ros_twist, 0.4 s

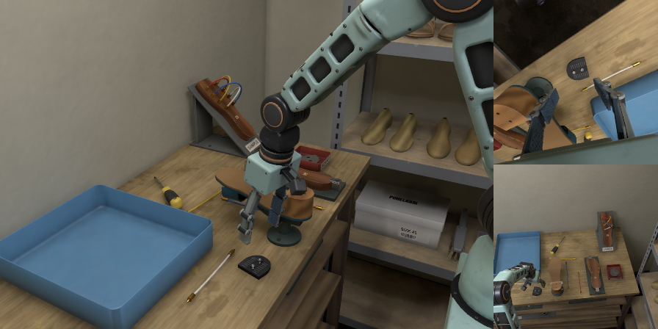R 482 -45 107, 20 -7 -98, 27 96 -2, 78. Base. Camera 127 677 657, 42 -79 -45, -88 -47 0

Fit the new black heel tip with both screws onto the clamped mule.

twist: {linear: {x: -0.007, y: 0.021, z: -0.109}, angular: {x: 0.02, y: 0.00, z: 0.05}}
gripper: {position: 0.078}
cmd_vel: {linear: {x: 0.000, y: 0.000}, angular: {z: 0.000}}
